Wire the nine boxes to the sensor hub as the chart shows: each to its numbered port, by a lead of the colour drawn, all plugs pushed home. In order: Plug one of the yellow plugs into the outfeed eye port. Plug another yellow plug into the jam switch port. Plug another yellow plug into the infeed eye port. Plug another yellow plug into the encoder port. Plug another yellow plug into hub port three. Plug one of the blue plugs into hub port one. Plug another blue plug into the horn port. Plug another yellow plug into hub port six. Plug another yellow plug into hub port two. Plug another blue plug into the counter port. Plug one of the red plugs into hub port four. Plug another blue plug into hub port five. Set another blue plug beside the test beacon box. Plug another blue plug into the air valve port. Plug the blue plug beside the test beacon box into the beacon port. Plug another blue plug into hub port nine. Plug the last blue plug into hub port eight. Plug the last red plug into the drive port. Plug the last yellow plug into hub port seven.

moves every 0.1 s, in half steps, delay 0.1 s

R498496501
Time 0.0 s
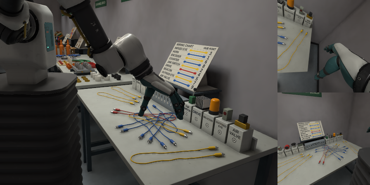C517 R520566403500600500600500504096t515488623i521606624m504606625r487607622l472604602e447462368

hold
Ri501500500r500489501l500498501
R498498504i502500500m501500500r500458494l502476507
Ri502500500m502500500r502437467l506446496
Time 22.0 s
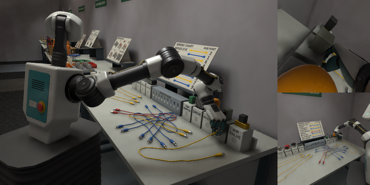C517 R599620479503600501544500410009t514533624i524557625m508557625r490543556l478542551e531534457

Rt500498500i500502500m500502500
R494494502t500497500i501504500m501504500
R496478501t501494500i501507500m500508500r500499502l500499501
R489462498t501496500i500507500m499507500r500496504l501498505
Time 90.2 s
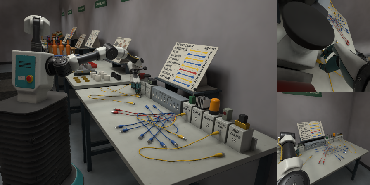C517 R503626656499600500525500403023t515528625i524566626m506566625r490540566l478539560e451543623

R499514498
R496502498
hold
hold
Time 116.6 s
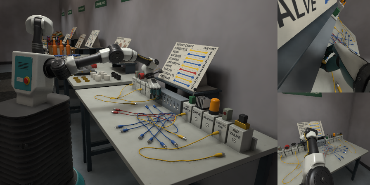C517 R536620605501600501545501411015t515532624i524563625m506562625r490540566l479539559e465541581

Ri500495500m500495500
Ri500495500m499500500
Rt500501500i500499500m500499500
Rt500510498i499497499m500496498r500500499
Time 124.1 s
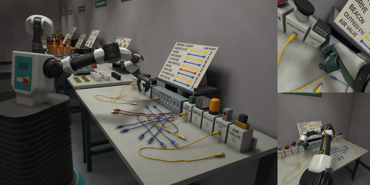C517 R513612624500600499594500534023t515528624i523566626m506566625r490540566l479539559e464537544

hold
hold
hold
R496496498
hold
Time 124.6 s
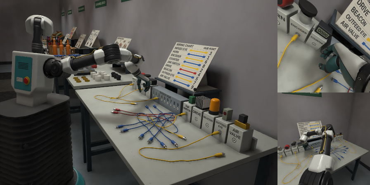C517 R513612624500600500593500536023t515528624i523566626m506566625r490540566l479539559e465538544

B496497500
B489492500
B481487500
B474482500
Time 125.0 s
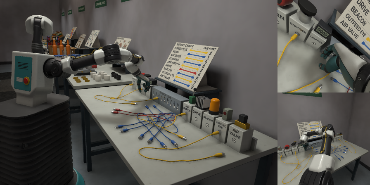C517 R513612623500600500593500536023t515528624i523566626m506566625r490540566l479539559e465538541

B469478500
B465475500
B463474500
B461473500
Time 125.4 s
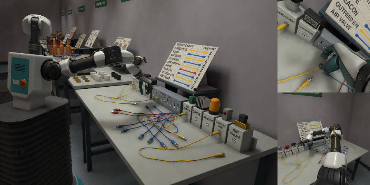C517 R516612609500600500593500536023t515528624i523566626m506566625r490540566l479539559e468539525

B463474500
B466476500
B471479499
B477483499
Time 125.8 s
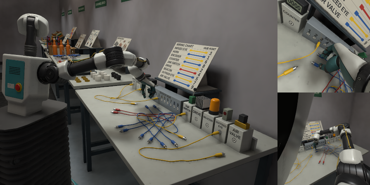C517 R521612587500600500593500536023t515528624i523566626m506566625r490540566l479539559e472538507

B484489500
B491494500
hold
hold
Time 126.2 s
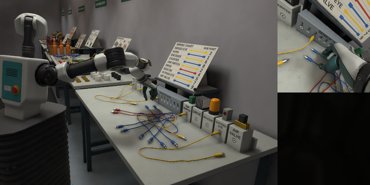C517 R523612578500600500593500536023t515528624i523566626m506566625r490540566l479539559e474538498

hold
hold
hold
hold
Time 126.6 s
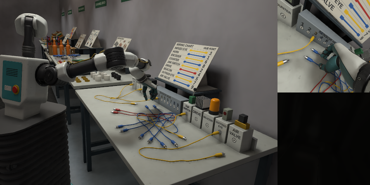C517 R523612578500600500593500536023t515528624i523566626m506566625r490540566l479539559e474538498

hold
hold
R493520515500502500500
R489546530
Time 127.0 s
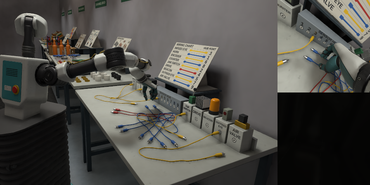C517 R523613578500600500593500536023t515528624i523566626m506566625r490540566l479539559e474538498

R486570539499504498500
R486574536
R489558522502502499500
R493532507
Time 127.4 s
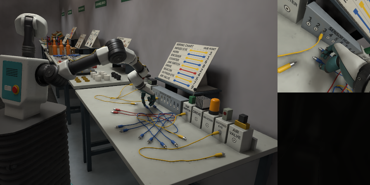C517 R520627586500600499594500534023t515528624i523566626m506566625r490540566l479540559e473531516

R498510497
R498502497i501500500
hold
hold
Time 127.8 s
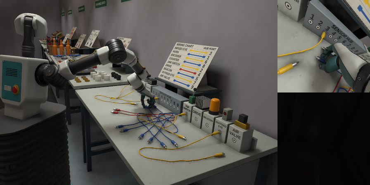C517 R520629586500600501594500534022t515528624i524565625m506566625r490540566l479539559e473531520

Rt500505500i500495500m500495500
hold
Ri500494500m500495500
Rt500506500i500494500m500495500
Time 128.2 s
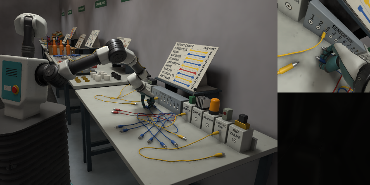C517 R520629587500600500594500534017t515529625i524561626m506561625r490540566l479539559e473531520

Rt500507500i500494500m500495500
Rt500507500i500494500m500495500
Rt500505499i499498500m500499500
Rt501513496i498496498m500496498r500500499
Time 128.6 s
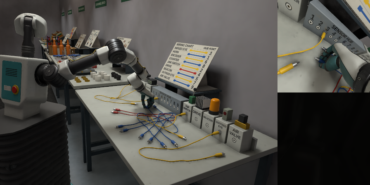C517 R520629587500600501594500534012t515530626i524556626m506557626r490540566l479539559e473531520

Rt502521493i498492496m499493496r500500497l500500497
Rt503527490i498489495m499490495
R498500497t503525491r500500497
R498492497t503525491r500500497l501501498
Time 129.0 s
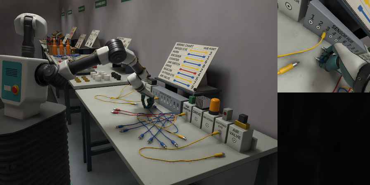C517 R520629587500600501594500534009t515531625i524556625m506556625r490540563l479540557e473531520

R500480497l501501498
R499462498r500500497l500501498
R496448498
R493446497r500501497l500500498
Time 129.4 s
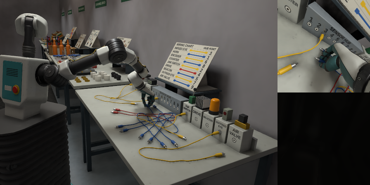C517 R521625586500600500594500534009t515532625i524556625m506556625r490540560l479541554e473531518

R495454496500506500500
R497466492500514500500l500501498
R496478483500530500500
R492486471500548500500r499501499
